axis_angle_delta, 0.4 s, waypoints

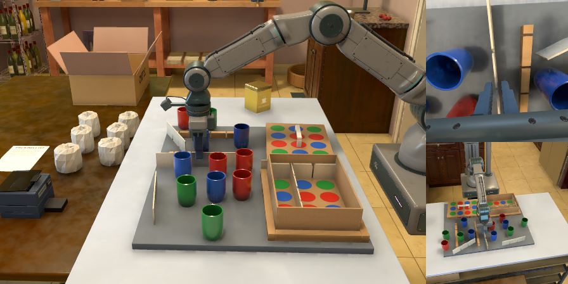R 694 -4 62, -1 1 -100, 4 -100 -1, 14. Base. Camera 613 1116 632, 3 -90 -43, -100 -4 0

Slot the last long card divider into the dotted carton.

position: 0.0 0.0 -0.9; rotation: -0.05 -0.95 0.30 0.1
base: 0.0 0.0 0.0
